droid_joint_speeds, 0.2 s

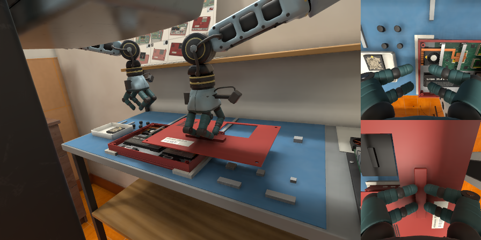R joints 77 20 -113 116 -114 72 103, 291 -23 870, 0 0 -100, -100 0 0, 9, tips 19 -13 108, 19 13 109, -19 13 109, -19 -13 109. L joints 61 74 -86 118 -109 73 -43, 380 303 901, 0 0 -100, 0 -100 0, 23, tips 19 19 109, 19 -20 109, -19 -20 109, -19 20 109. Torso joints 780. Base. Camera -114 -250 1073, 76 57 -30, 57 -81 -11

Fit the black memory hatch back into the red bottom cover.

[-0.11, -0.73, 0.12, -0.68, 0.18, 0.05, 0.03, 1.00, 0.000, 0.000, 0.000, 0.000, 0.000, 0.000, 0.000, 0.000, 0.000, 0.000, 0.000, 0.000, -0.06, 0.11, 0.00, -0.12, 0.04, -0.11, -0.21, 0.79, 0.000, 0.000, 0.000, 0.000, 0.000, 0.000, 0.000, 0.000, 0.000, 0.000, 0.000, 0.000, 0.001, 0.000, 0.000, 0.00]
